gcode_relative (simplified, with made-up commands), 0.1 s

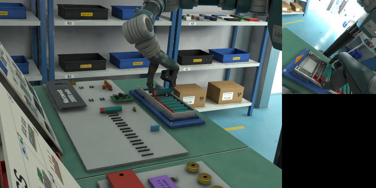R 459 -130 58, -1 -1 -100, -100 0 1, 40, tips 15 9 124, 15 84 125, 6 45 62, -10 43 56, -22 42 51. Base. Camera 987 770 419, -42 -84 -35, -90 42 7

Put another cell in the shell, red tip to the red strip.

G91 G1 X0.6 Y-0.7 Z-1.5 A-0.1 B1.4 C0.1 S24.9
